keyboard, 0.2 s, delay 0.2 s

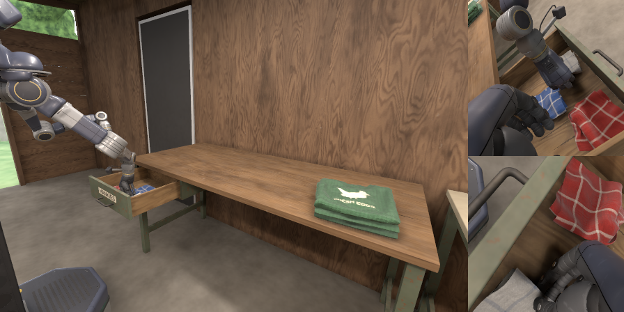R -586 569 1144, 33 91 -26, -71 42 57, 0, tips 16 41 123, 21 57 125, 4 56 125, -12 53 122, -27 54 109. L -764 362 1337, 0 100 0, -78 0 62, 30, tips 15 -24 124, 21 -70 125, 4 -70 125, -13 -70 121, -27 -72 109. Base. Camera 1243, 1 26 97, 100 -2 0

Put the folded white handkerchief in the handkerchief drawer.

R> f2 x1
